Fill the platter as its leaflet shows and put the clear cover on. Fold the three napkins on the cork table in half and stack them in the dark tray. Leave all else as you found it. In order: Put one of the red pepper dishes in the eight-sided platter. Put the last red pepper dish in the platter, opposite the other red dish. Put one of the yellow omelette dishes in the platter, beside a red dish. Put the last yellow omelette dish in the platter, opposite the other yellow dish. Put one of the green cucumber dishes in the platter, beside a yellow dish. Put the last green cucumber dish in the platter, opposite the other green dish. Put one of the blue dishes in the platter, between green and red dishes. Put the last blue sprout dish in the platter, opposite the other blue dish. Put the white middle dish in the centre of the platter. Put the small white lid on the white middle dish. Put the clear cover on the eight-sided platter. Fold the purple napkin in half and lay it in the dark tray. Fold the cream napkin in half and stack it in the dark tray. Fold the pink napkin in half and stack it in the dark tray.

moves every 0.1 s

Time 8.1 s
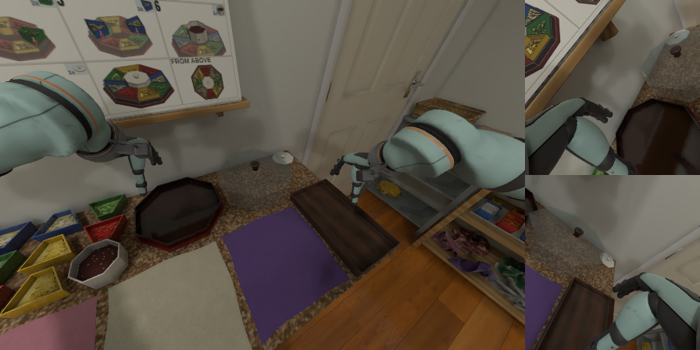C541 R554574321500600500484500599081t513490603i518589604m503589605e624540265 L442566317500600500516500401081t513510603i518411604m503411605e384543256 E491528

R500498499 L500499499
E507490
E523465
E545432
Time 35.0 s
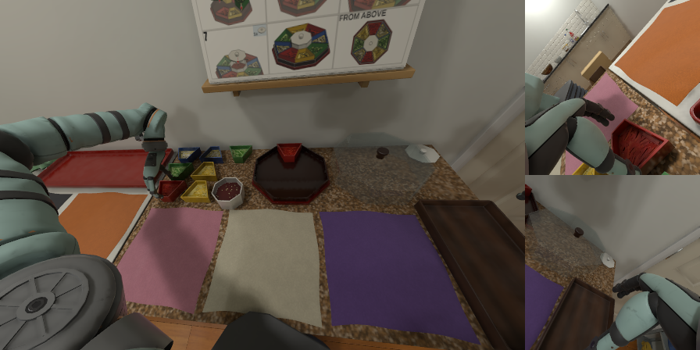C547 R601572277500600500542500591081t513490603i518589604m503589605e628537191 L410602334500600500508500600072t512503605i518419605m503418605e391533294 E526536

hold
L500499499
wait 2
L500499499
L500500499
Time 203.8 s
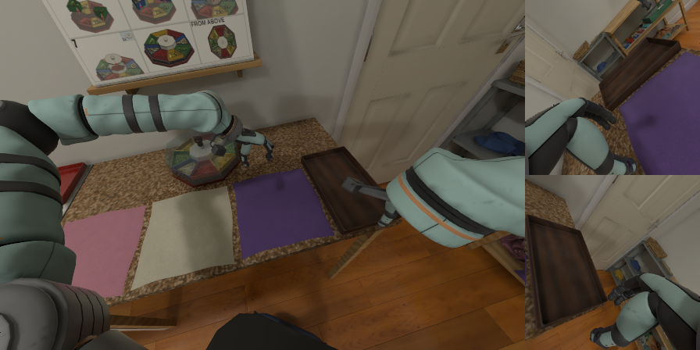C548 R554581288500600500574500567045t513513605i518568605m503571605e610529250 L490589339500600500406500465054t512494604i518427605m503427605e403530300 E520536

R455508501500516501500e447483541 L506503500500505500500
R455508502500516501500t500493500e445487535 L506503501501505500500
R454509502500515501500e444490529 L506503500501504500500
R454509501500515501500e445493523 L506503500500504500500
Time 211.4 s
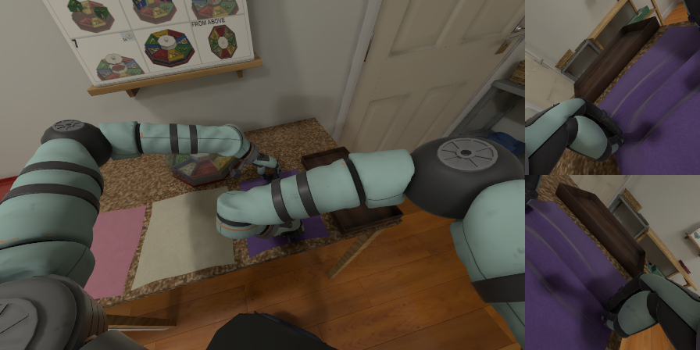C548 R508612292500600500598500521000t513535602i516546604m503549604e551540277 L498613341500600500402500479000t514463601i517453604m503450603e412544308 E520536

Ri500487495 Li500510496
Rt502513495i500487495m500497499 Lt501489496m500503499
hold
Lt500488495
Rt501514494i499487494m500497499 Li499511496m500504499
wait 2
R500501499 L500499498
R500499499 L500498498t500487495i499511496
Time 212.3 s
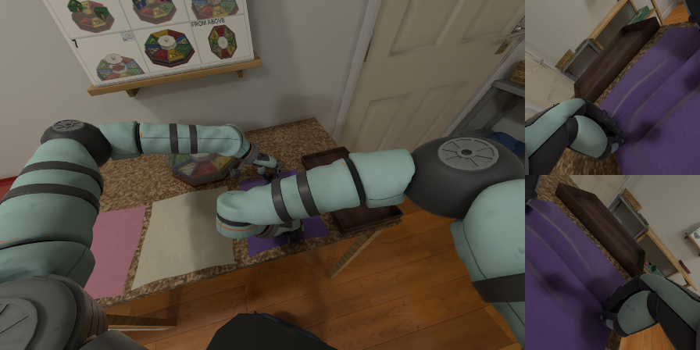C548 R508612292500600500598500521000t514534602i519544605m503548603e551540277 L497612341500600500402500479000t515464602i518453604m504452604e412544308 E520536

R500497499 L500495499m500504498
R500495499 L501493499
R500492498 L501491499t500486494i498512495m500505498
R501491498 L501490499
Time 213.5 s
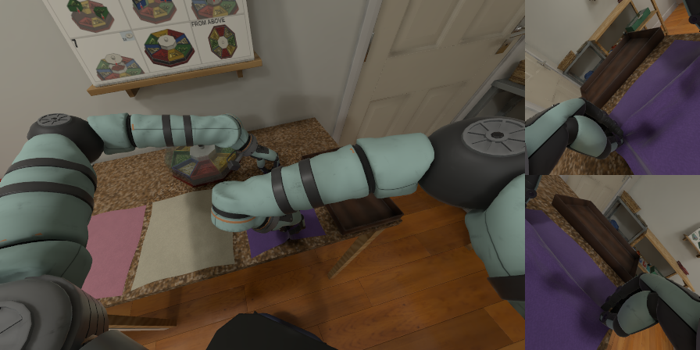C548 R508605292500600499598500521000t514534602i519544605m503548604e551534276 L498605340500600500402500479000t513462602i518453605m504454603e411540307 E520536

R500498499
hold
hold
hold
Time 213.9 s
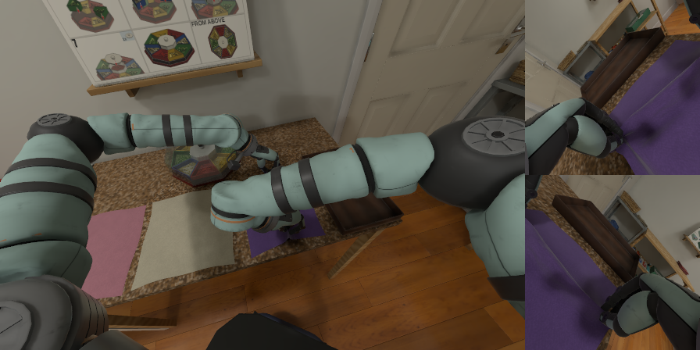C548 R508605292500600499598500521000t514534602i519544605m503548604e551534276 L498605340500600500402500479000t513462602i518452606m503454604e411540307 E520536

L500498498
hold
hold
hold
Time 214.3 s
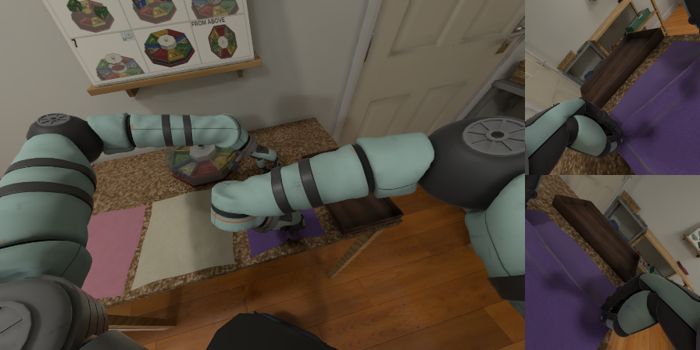C548 R508605292500600499598500521000t514534602i519544605m503548604e551534276 L497605340500600500402500479000t513461602i518452606m503454604e411540307 E520536

hold
hold
hold
hold
L501498499
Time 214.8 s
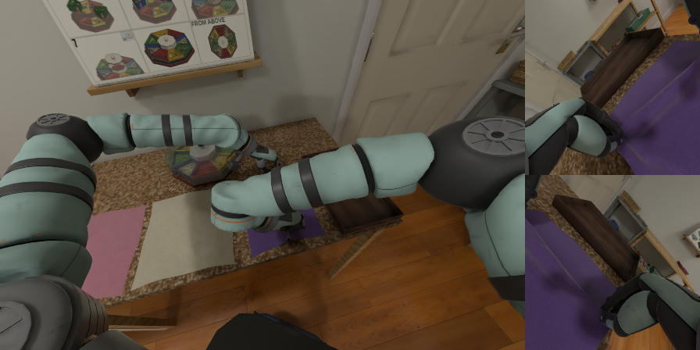C548 R508605292500600499598500521000t514534602i519544605m503548604e551534276 L497605340500600500402500479000t513462602i518452606m503454604e411540307 E520536

hold
hold
hold
hold
hold
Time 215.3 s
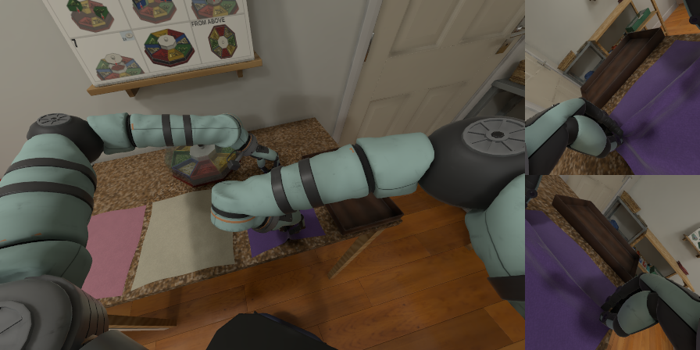C548 R508605292500600499598500521000t514534602i519544605m503548604e551534276 L498605340500600500402500479000t513462602i518452605m503454604e411540307 E520536

hold
hold
hold
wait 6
R501497498 L501497499
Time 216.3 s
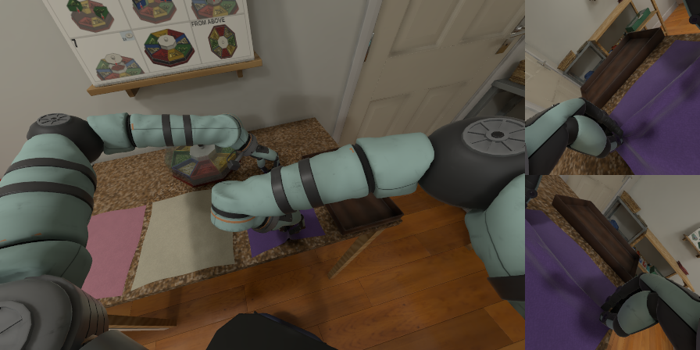C548 R508605292500600499598500521000t514534602i519544605m503548604e551534276 L498605340500600500402500479000t513462602i518452606m503454604e411540307 E520536

R501495498 L501495498
R501491499 L500491498
R501488499e502497500 L500488499
R500485498 L500485499
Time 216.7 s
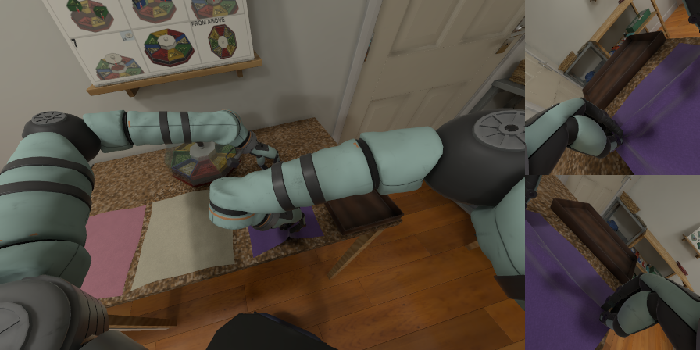C548 R508601292500600500598500521000t514534602i519544605m503548604e552532275 L498602340500600500402500479000t513462602i518452606m503454604e411539307 E520536

R500484499 L500483499e500492499
R501482499 L501481499e501490499
R501482498 L501482498
R501482499 L501482498
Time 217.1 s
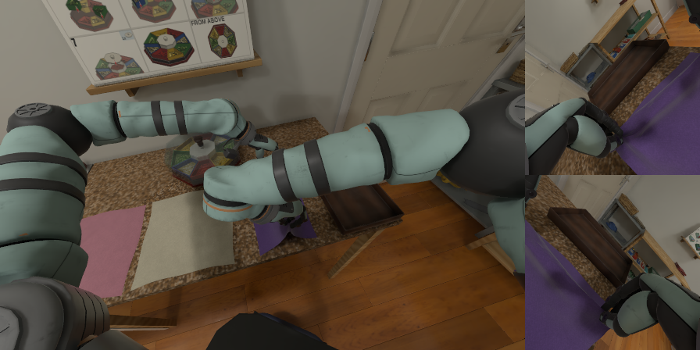C548 R508594292500600500598500521000t514534602i519544605m503548604e553527274 L497595340500600500402500479000t513462602i518452606m503454604e411535306 E520536

R500482499 L501481499
R500482499 L500482499
R501483499 L500482499
R501482499 L500482499
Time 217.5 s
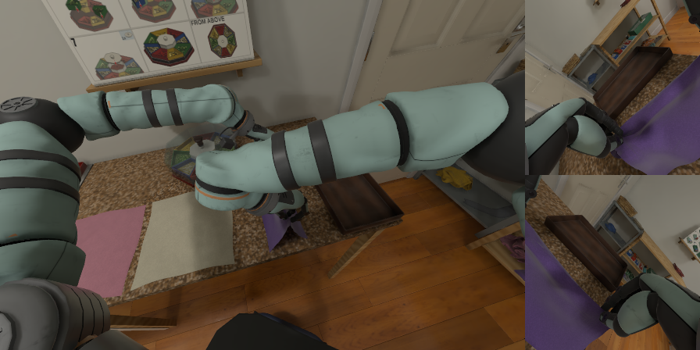C548 R508587292500600499598500521000t514534602i519544605m503548604e553521273 L497587340500600500402500479000t513462602i518452606m503454604e410532305 E520536

R501482500 L500482499
R501482500500499500500 L500482500500499500500
R501483500 L499482501
R501483501500499500500 L499483501500499500500
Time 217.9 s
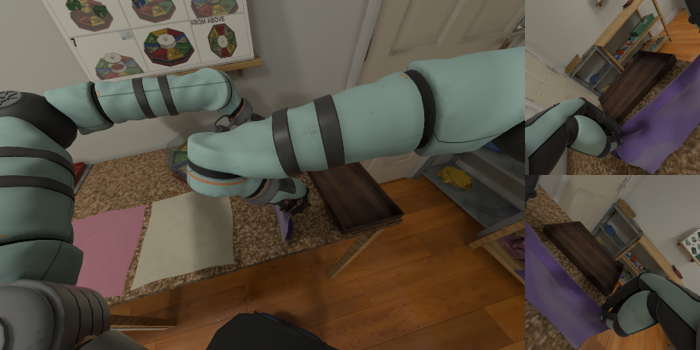C548 R508580293500600499598500522000t514534602i519544605m503548604e553515271 L497580341500600500402500479000t513462602i518452606m503454604e410529304 E520536

R501484501500499500500m501497499 L499484501
R501486501 L500486500500499500500
R501489500501499500500 L500489499
R501492500i498487495 L500492499501499500500
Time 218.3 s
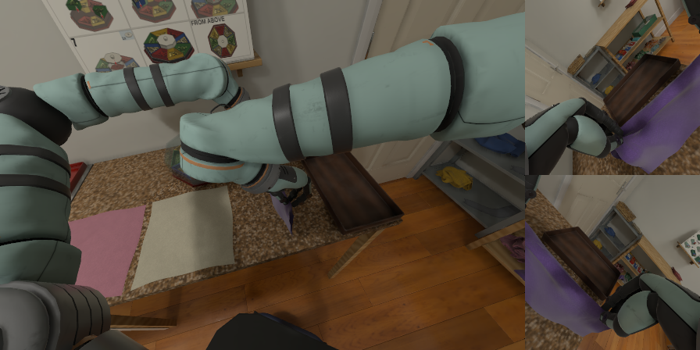C548 R508575294500600500597500523000t514534602i519544605m504548604e553511269 L497575341500600499403500477000t513462602i518452606m503454604e409527303 E520536

L500494499
R500497499
Rt501515494m500496498
hold
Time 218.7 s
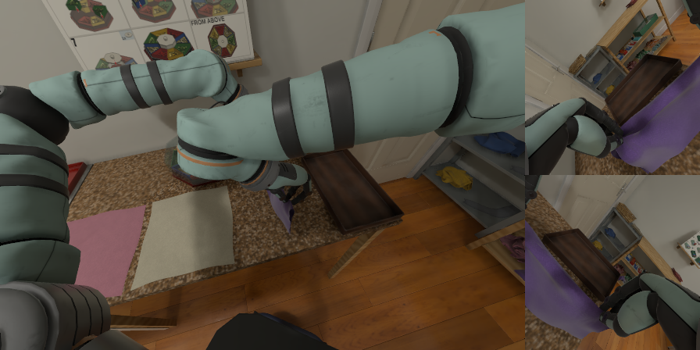C548 R508573294500600500597500523000t514534603i521543605m504548604e553510269 L496573342500600500403500477000t513462602i518452606m503454604e409527303 E520536

R501499498
Ri496487494
hold
L501499499
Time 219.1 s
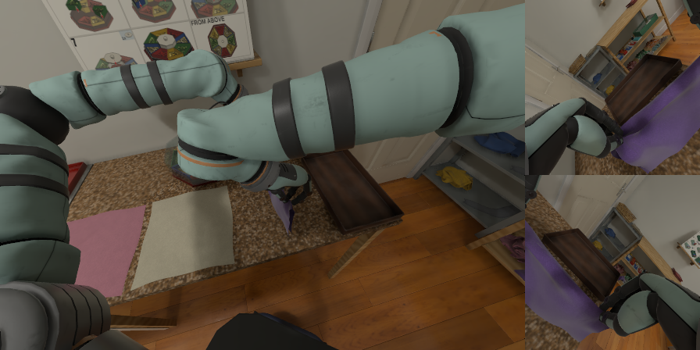C548 R508573294500600500597500523000t514534603i521543605m504548604e553510269 L496573342500600500403500477000t513462602i518452606m503454604e409527303 E520536

Rt501516493
L501499498
hold
hold
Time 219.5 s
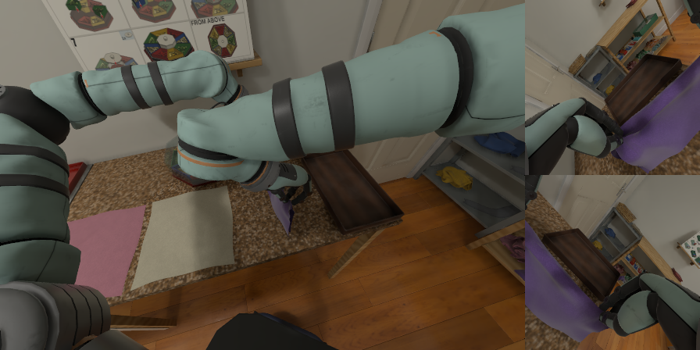C548 R508573294500600500597500523000t514534603i521543605m504548604e553510269 L497574342500600500403500477000t513462602i518452606m503454604e409527303 E520536

hold
hold
hold
hold
hold
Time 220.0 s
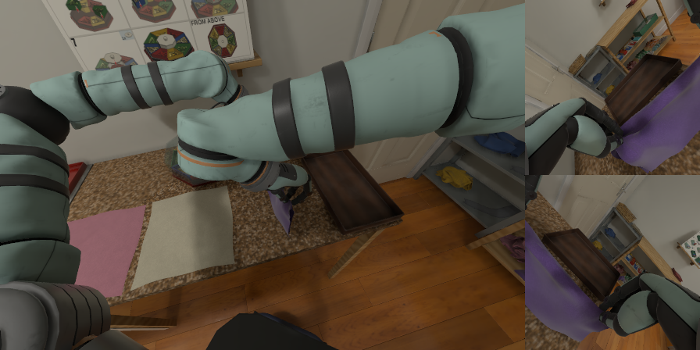C548 R508573294500600500597500523000t514534603i521543605m504548604e553510269 L497574342500600500403500477000t513462602i518452606m503454604e409527303 E520536

B503495500
B510484500
B519472500
B525462500
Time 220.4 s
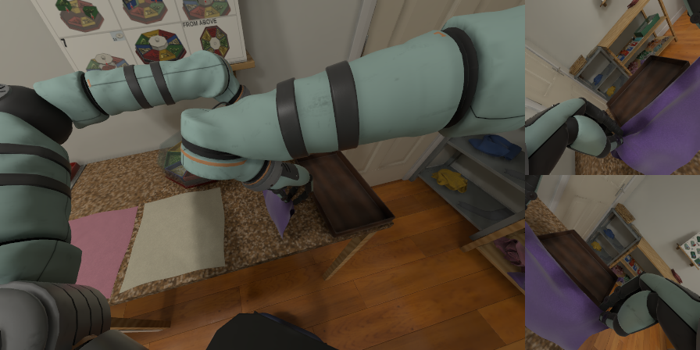C548 R509573294500600500597500523000t514534603i521543605m504548604e554511269 L498574342501600500403501477000t513462602i518452606m503454604e410527304 E520536

B529455499
B530454499
L498497498500500500500 B528457500
B523464500
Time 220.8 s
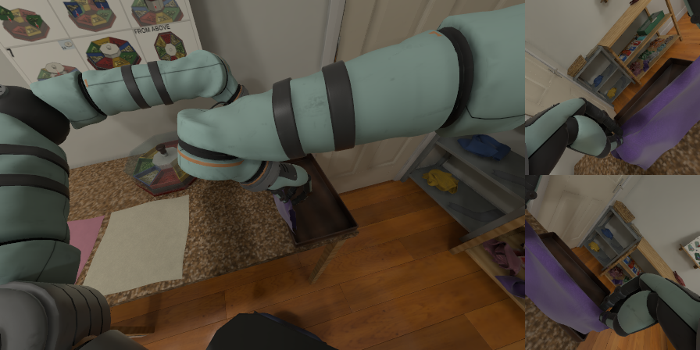C548 R507573294499600500597501523000t514534603i521543605m504548604e549510268 L496574341500600500403500477000t513462602i518452606m503454604e406527302 E520536

B517475500
B509487499
hold
hold
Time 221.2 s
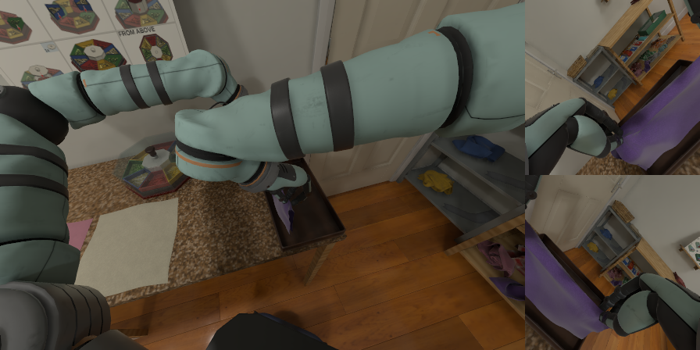C548 R508573293500600500597500523000t514534603i521543605m504548604e552510268 L496573341500600500403500477000t513462602i518452606m503454604e408527303 E520536

hold
hold
hold
hold
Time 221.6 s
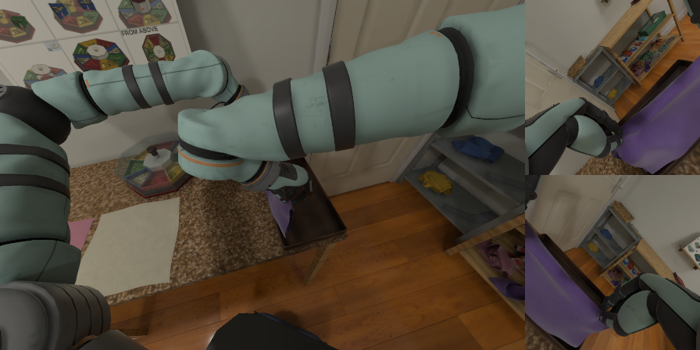C548 R508573294500600500597500523000t514534603i521543605m504548604e553510269 L497574342500600500403500477000t513462602i518452606m503454604e409527303 E520536

hold
hold
hold
hold
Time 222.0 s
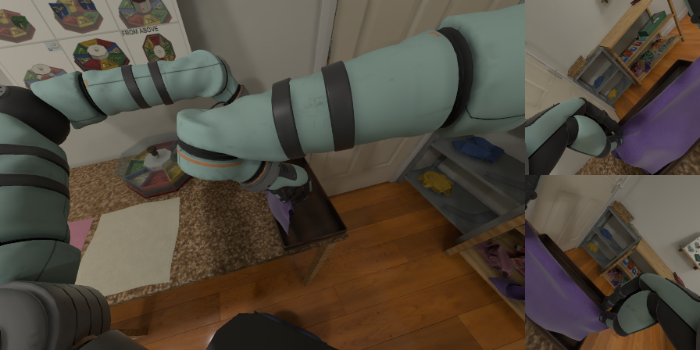C548 R508573294500600500597500523000t514534603i521543605m504548604e553510269 L497574342500600500403500477000t513462602i518452606m503454604e410527303 E520536

hold
hold
hold
hold
